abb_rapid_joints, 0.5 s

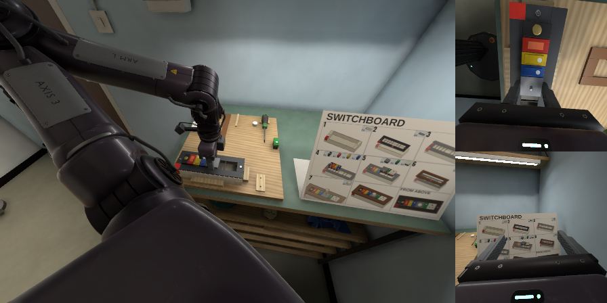R joints 14 26 19 142 -67 -29 -110, 494 -160 1146, 87 49 -7, 50 -86 11, 110. L joints 22 124 -21 141 -67 23 84, 281 363 941, 0 0 -100, 76 66 0, 43. Torso joints 655. Base. Head 50 47. Camera 101 60 1366, 43 53 -73, 77 -64 0
T_ROB_R: MoveAbsJ [14.1,26.4,19.0,142.4,-67.2,-29.4,-109.6], vmax, fine, tool0;
T_ROB_R: g_MoveTo 110.0;
T_ROB_L: MoveAbsJ [21.9,124.1,-20.8,141.2,-67.2,22.5,84.0], vmax, fine, tool0;
T_ROB_L: g_MoveTo 43.3;
Set_torso [654.7];
Set_base [0.0,0.0,0.0];
Set_head [50.5,47.0];

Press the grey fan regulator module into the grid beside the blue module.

T_ROB_R: MoveAbsJ [14.3,26.6,19.1,142.6,-67.4,-29.3,-109.1], vmax, fine, tool0;
T_ROB_L: MoveAbsJ [23.0,124.7,-20.1,141.6,-67.8,24.1,84.2], vmax, fine, tool0;
T_ROB_L: g_MoveTo 33.3;
Set_torso [653.9];
Set_base [-0.1,0.0,0.0];
